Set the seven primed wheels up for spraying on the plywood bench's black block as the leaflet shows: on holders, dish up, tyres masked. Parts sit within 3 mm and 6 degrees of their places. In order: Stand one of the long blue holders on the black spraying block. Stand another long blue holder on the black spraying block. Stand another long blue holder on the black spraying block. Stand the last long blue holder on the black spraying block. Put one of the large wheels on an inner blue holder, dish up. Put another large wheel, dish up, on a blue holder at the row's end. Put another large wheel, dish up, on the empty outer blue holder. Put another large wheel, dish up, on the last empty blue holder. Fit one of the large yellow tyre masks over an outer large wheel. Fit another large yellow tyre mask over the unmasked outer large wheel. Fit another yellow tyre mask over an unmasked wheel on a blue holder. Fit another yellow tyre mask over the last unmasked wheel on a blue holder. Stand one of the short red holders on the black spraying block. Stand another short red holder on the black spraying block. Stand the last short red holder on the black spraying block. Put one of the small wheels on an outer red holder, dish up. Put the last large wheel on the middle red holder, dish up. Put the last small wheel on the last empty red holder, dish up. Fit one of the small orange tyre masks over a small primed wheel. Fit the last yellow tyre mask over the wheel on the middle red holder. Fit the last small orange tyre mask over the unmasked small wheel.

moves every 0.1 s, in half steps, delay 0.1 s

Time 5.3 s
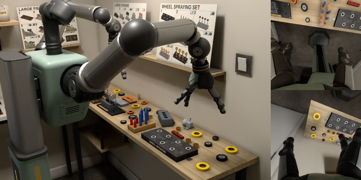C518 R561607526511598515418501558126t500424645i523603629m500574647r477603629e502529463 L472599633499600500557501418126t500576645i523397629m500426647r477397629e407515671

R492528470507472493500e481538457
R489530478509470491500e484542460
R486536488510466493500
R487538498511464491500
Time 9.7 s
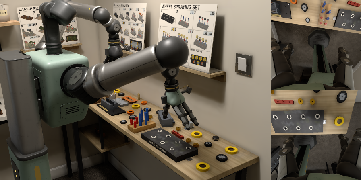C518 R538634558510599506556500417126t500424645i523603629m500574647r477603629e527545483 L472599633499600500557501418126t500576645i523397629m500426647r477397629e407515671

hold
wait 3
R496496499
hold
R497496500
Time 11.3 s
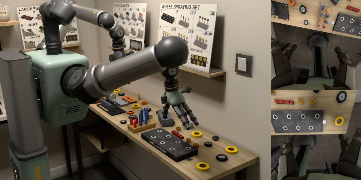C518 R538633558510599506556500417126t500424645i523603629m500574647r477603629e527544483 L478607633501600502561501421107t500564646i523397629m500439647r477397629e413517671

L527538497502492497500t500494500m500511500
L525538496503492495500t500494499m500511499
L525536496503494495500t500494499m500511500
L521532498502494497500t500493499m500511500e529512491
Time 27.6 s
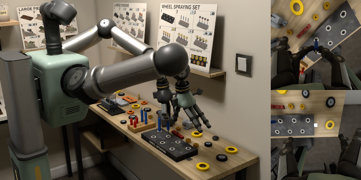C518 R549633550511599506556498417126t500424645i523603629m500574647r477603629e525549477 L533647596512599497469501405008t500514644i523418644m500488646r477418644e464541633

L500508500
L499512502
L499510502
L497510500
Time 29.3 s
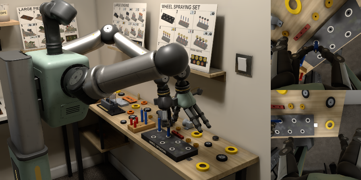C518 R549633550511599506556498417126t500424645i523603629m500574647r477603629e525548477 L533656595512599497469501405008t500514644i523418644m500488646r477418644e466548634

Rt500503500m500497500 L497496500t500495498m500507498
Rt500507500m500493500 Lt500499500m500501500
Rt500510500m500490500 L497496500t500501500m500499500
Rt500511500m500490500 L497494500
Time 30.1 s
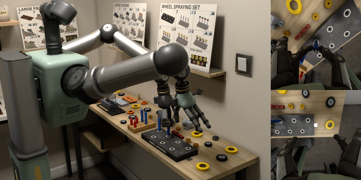C518 R549633550511599506556498417101t500439646i523603629m500558647r477603629e525549477 L533653595512599497469501405013t500516645i523418644m500486646r477418644e466547634

R490498515500496500500t500506500m500490500 L493458510t500511500i500484490m500488500r500484490
R484500530500492500500t500507500m500489500 L489468522498496499500t500512500i500484489m500488500r500484489
R474502550500488500500t500508500m500489501e513480544 L478478555498490496500t500512500i500489492m500488500r500489492
R467504565500484500500t500509500m500488500e515476555 L467484589499486494500t500513500i500493494m500488500r500493494
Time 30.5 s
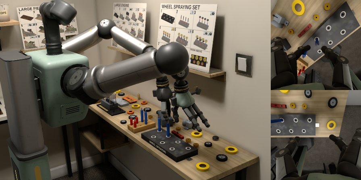C518 R547634553511599506559498419082t500445645i523603629m500545647r477603629e526547479 L532645597512599497470501405034t500526645i523405635m500475647r477405635e463541636

R461504576500480500500t500509500m500488500e517476566 L455492613497484493500t500513500m500488500
R458504580500478500500t500509500m500490500 L451498622497482493500t500513500m500488500
R457506582500478500500t500509500m500495500 L451504625499480492500t500509500m500491500
R456506584501478498500t500509500m500496500 L451508625500480493500
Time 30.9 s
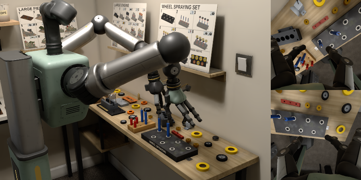C518 R540635569510599507569498428060t500454645i523603629m500532647r477603629e529542493 L524643620518598497482501402061t500540645i523398630m500461647r477398630e452538656

R457506582503478500500t500509500 L451510625500480493500
R457506582502478501500t500510500e504488584 L453512626500480493500
R458504580502478501500t500504499i500499501m500493498r500499501 L452514627500480493500
R460504577500480500500t500513497i500497503m500480494r500497503 L450514626500480493500
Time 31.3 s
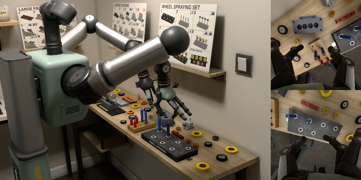C518 R531637586509599509580498440047t500464645i523603629m500528647r477603629e531539511 L514645647523597500497501400071t500545645i523398629m500456647r477398629e436539674

R461506576500480500500t500502500i500500499m500501500r500500499 L451514622500480493500e421538567
R459506579500478500500t500503500i500500499m500502501r500500499 L452516623500478493500e416554568
R458506580503478500500i500502498m500511503r500502498 L455518620500480493500e423552553
R458506580503478500500i500504496r500504496 L454518617503482492500
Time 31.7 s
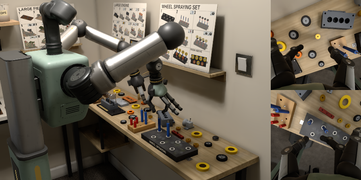C518 R522638604507599510589498454034t500470644i523600631m500522645r477600631e530538529 L504649674529596504512500401071t500545645i523398629m500456647r477398629e418547689

R460508582500478500500i500504496r500504496 L456516618503480492500
R458510580500480500500i500504496r500504496 L455516620503480492500e433546529
R459512579502480501500 L453518621503480492500
R461514576503478500500 L452518620503480492500
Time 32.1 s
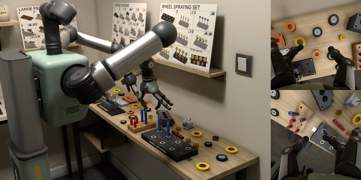C518 R513640622505599511595498469039t500470645i523600632m500527647r477600632e525540547 L495653701533594510527501404071t500545645i523398629m500456647r477398629e401555697

R471512558501482498500 L455516620503480492500
R481510533500490500500 L455516620503480492500
R491506513502496501500 L453518621505478493500
R499504502 L455516620506478492500
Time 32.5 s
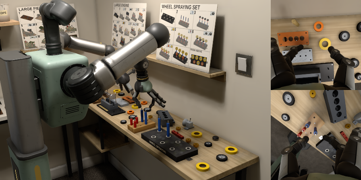C518 R507643634504599511598498481039t500470645i523600632m500527647r477600632e520542560 L486657724535592515539500408071t500545645i523398629m500456647r477398629e390562700

L455518620506480492500
R500498497 L455518623505480493500e508522503
L453520621505480493500e518522503
L455520620507480493500e528526502
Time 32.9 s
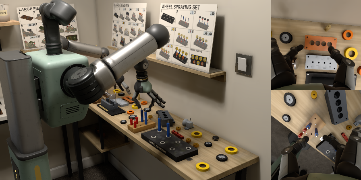C518 R506644636504599512598498482039t500470645i523600632m500527647r477600632e520543560 L475662754537590524554500416071t500545645i523398629m500456647r477398629e387567700

L458522608506480495500e533534501
L468520587506484495500
L480514552505490496500
L492504519
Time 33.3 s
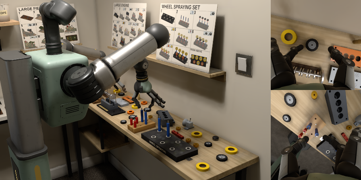C518 R506644636504599512598498482039t500470645i523600632m500527647r477600632e520543560 L466668778537587532565500424071t500545645i523398629m500456647r477398629e393574701

L500498500
hold
hold
hold
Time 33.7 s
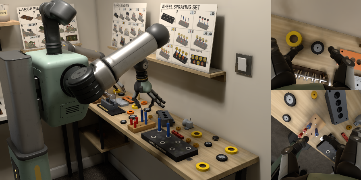C518 R506644636504599512598498482039t500470645i523600632m500527647r477600632e520543560 L465669781537587534567501425071t500545645i523398629m500456647r477398629e394575701

hold
hold
R502500494 L500494493
hold
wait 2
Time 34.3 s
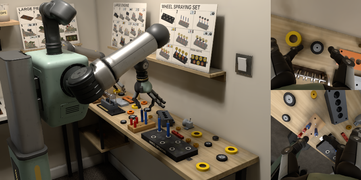C518 R506644635504599512598498481039t500470645i523600632m500527647r477600632e521543560 L465668781537586534567501425071t500545645i523398629m500456647r477398629e394575701

R501518496t500502500i500503497m500497500r500503497
R503536495t500504500m500495500
R502538497t500504500
R501530498t500504500i500503497m500495500r500503497
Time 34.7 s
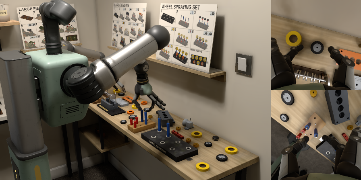C518 R507648635504599512598499481036t500472645i523599632m500525647r477599632e521545560 L465668781537586534567501425071t500545645i523398629m500456647r477398629e394575701

R500518497t500504500m500495500
R500508497t500504500m500495500
R498502496t500504500m500495500
Rt500504500m500495500
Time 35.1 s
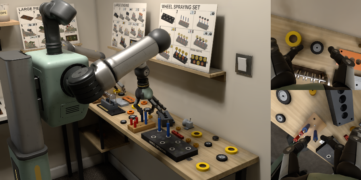C518 R507653635504599512598499481026t500476645i523599633m500520647r477599633e522548562 L465668781537587534567501425071t500545645i523398629m500456647r477398629e394575701

Rt500504500m500495500
Rt500504500m500495500
Rt500504500m500495500
Rt500504500m500495500
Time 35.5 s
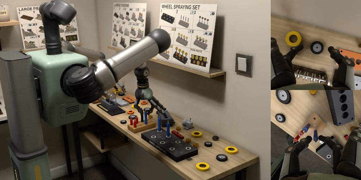C518 R507653635504599512598499481018t500480644i523599633m500515647r477599633e522548562 L465668781537587534567501425071t500545645i523398629m500456647r477398629e394575701

Rt500504500m500495500
Rt500499500m500499499
Rt500503499i500503497m500493497r500503497
Rt500506497i500499500m500488494r500499500
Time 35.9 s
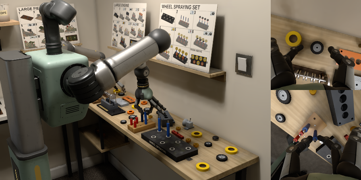C518 R507653635504599512598499481011t500483645i523599633m500511647r477599633e522548562 L465668781537587534567501425071t500545645i523398629m500456647r477398629e394575701

Rt500509497i500496503m500486494r500496503
Rt500509497i500495504r500495504
Rt500509497i500496503r500496503
Ri500498502r500498502
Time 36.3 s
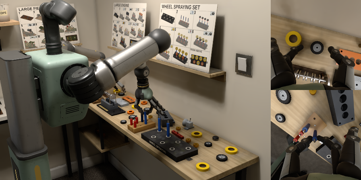C518 R507653635504599512598499481009t500483644i523592638m500510646r477592638e522548562 L465668781537587534567501425071t500545645i523398629m500456647r477398629e394575701

R500496497i500498501r500498501
R500492497
R500482497i500498501r500498501
R500464497i500496502r500496502e490476498
R501454496i500495503r500495503
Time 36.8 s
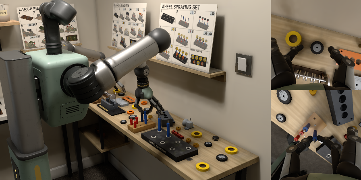C518 R507652635504599512598499481009t500483644i523589640m500510646r477589640e522547561 L465668781537587534567501425071t500545645i523398629m500456647r477398629e394575701

R498464489500502500500
R500476473500508500500i500495502r500495502
R502476438500520500500
R506472409500532500500
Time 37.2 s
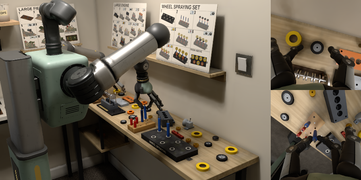C518 R507645634504599512598498480009t500483644i523584642m500510646r477584642e521542558 L465668781537586534567501425071t500545645i523398629m500456647r477398629e393575701

R511474395500538500500i500496502r500496502
R518474395500538500500
R526478404500538500500
R535480412500538500500
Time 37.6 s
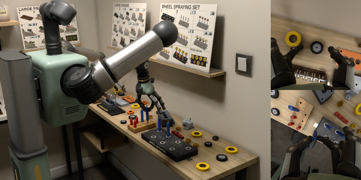C518 R510639612507599511589498455009t500483644i523579645m500510646r477579645e527538540 L465668781537586534567501425071t500545645i523398629m500456647r477398629e394575701

R541486424497534500500e510494431 L500498497
R550488430497532500500e507496434
R563490432500534500500e507506434
R576496431500536500500e508512433
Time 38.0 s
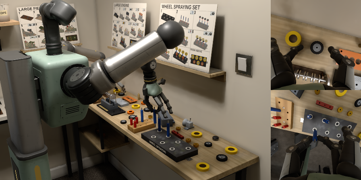C518 R519635596510599508574498433009t500483644i523578645m500510646r477578645e530537523 L465668781537587534567501425071t500545645i523398629m500456647r477398629e394575701

R585508435500538500500
R582520446498534499500
R565534463498526499500
R542540478498516499500
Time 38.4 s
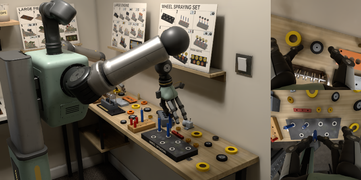C518 R537637582511599505553499415009t500483644i523578645m500510646r477578645e532541509 L465668781537586534567501425071t500545645i523398629m500456647r477398629e394575701

R520534489500510500500
R506524495
R502512497
hold
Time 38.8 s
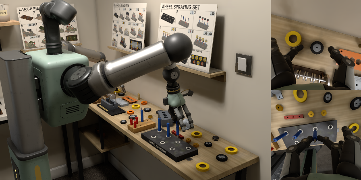C518 R543645580511599504546498411009t500483644i523578645m500510646r477578645e534546508 L465668781537587534567501425071t500545645i523398629m500456647r477398629e394575701

R498500499501500498500
hold
R500498497
hold
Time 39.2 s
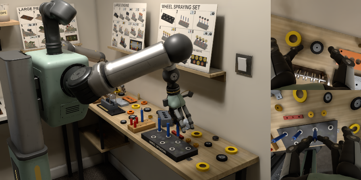C518 R543645580512599504546498411009t500483644i523578645m500510646r477578645e534547508 L465668781537587534567501425071t500545645i523398629m500456647r477398629e394575701

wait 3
R497504498
R496508499
R497510498
R500510497
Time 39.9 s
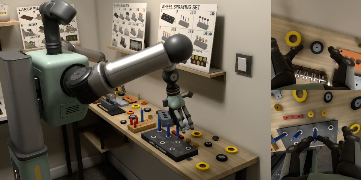C518 R543646580512599504546498411009t500483644i523578645m500510646r477578645e535547508 L465668781537587534567501425071t500545645i523398629m500456647r477398629e394575701

R500512497
R500512497
hold
hold
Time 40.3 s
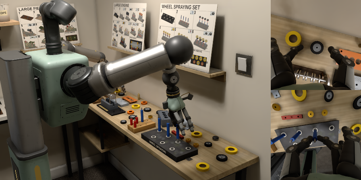C518 R543649580512599504545498411009t500483644i523578645m500510646r477578645e535548509 L465668781537587534567501425071t500545645i523398629m500456647r477398629e394575701

hold
R500508497
R500518497
R500520497
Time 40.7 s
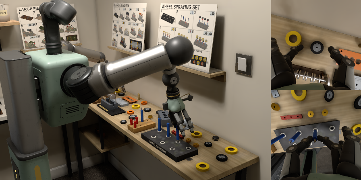C518 R543650580512599504545499411009t500483644i523578645m500510646r477578645e535549509 L465668781537587534567501425071t500545645i523398629m500456647r477398629e394575701

R500516497
hold
R498502496
hold
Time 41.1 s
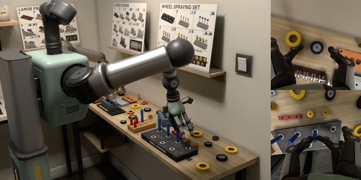C518 R543653580512599504545498411009t500483644i523578645m500510646r477578645e536551510 L465668781537587534567501425071t500545645i523398629m500456647r477398629e394575701

hold
R500498497t500507498m500491497
R500496497t500502499m500497499
Rt500499500m500500499
R500496497m500500499
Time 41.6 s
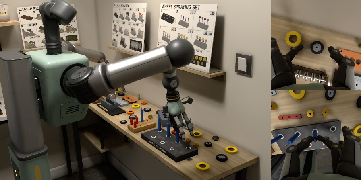C518 R543653580512599504545498411009t500483644i523578645m500510647r477578645e536551510 L465668781537587534567501425071t500545645i523398629m500456647r477398629e394575701

R500488497t500499500m500500499
R500478497t500499500m500501500e493482503
R500462497t500497500m500503500e490474500
R498452499t500492500i500508496m500509500r500508496e490476500
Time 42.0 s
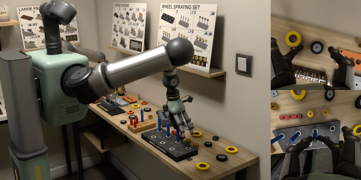C518 R543651580512599504545499411012t500482644i523578645m500512646r477578645e535549509 L465668781537587534567501425071t500545645i523398629m500456647r477398629e394575701

R495462504t500489500i500514492m500513500r500514492
R491476513t500488500i500519488m500513500r500519488
R476478542t500492500i500515490r500515490
R456474569t500497500i500511492m500505500r500511492
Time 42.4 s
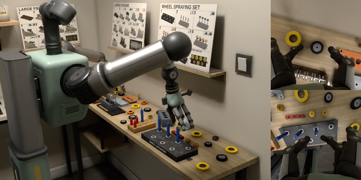C518 R542643581512599505546499411032t500473645i523589639m500523646r477589639e534545509 L465668781537586534567501425071t500545645i523398629m500456647r477398629e394575701

R443474587i500507494r500507494
R441476591t500501500i500505496r500505496
R441478591e478482597
R439480589
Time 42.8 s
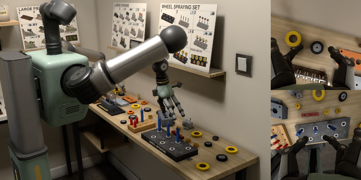C518 R531638599512599504545498411040t500469645i523601631m500528646r477601631e532541527 L465669781537587534567501425071t500545645i523398629m500456647r477398629e394575701

R443482584
R445486581
R447490582
R443494587
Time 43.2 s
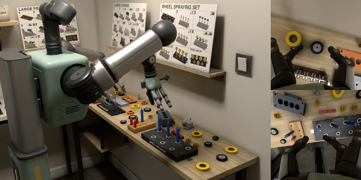C518 R518634618512599504545498411040t500470645i523603629m500528646r477603629e525538547 L465668781537587534567501425071t500545645i523398629m500456647r477398629e394575701

R442506589
R443518587
R457530565
R473538538
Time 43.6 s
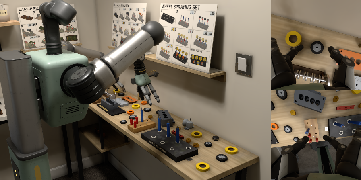C518 R506636638511599503545498411040t500470645i523602629m500528646r477602629e515541567 L465668781537586534567501425071t500545645i523398629m500456647r477398629e394575701

R488536516
R495528504
R497514498
hold
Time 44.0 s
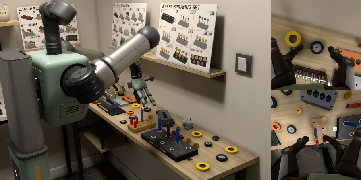C518 R502643644512599504546498411040t500470645i523602629m500528646r477602629e512546573 L465668781537587534567501425071t500545645i523398629m500456647r477398629e393575701

R500498497501500498500
hold
R500502497t500501500m500499500
R500518497t500505500m500496500
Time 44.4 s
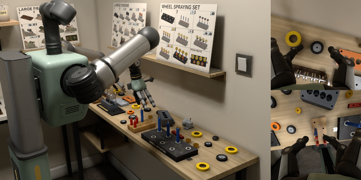C518 R502644644512599504546498411040t500470645i523602629m500528646r477602629e512547573 L465668781537587534567501425071t500545645i523398629m500456647r477398629e393575701

R500536497e498516510
R502538497m500496500e499520512
R500532497t500504500m500496500
R500520497t500504500m500496500
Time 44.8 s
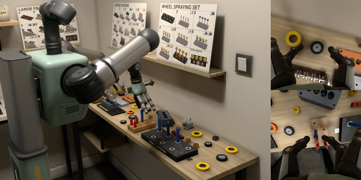C518 R502650644512599504545498411032t500474645i523602629m500524646r477602629e512549575 L465668781537587534567501425071t500545645i523398629m500456647r477398629e394575701

R498510496t500504500m500496500
Rt500504500m500496500
Rt500504500m500496500
Rt500504500m500496500
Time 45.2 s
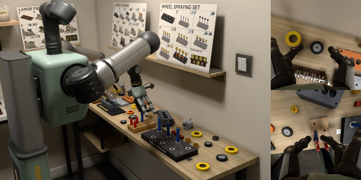C518 R502653644512599504545498411024t500478645i523602629m500520646r477602629e512552575 L465668781537587534567501425071t500545645i523398629m500456647r477398629e394575701

Rt500504500m500496500
Rt500504500m500496500
Rt500504500m500496500
Rt500504500m500496500
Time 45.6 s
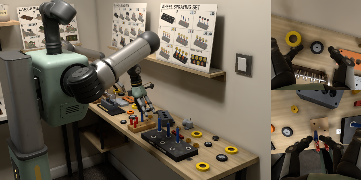C518 R502653644512599504545498411015t500482645i523602629m500515646r477602629e512552575 L465668781537587534567501425071t500545645i523398629m500456647r477398629e394575701

Rt500504500m500496500
Rt500501500m500498500
Rt500504498i500498502m500493497r500498502
Rt500507497i500494505m500487494r500494505
Rt500508496m500486493
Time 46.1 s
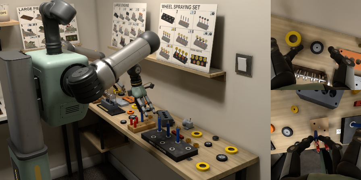C518 R502653644512599504545498411011t500485645i523602629m500513647r477602629e512552575 L465668781537587534567501425071t500545645i523398629m500456647r477398629e394575701

Rt500509496i500494505m500486494r500494505
Rt500509497i500494505r500494505
R500496497i500494505r500494505
R500490497i500493505r500493505
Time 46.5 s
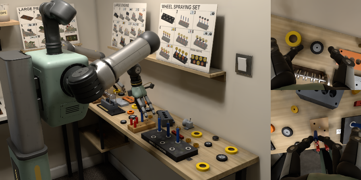C518 R502653644512599504545498411009t500486644i523596635m500512646r477596635e512552575 L465668781537587534567501425071t500545645i523398629m500456647r477398629e394575701

R500480497
R500462497
R501456496i500497502r500497502
R501468488
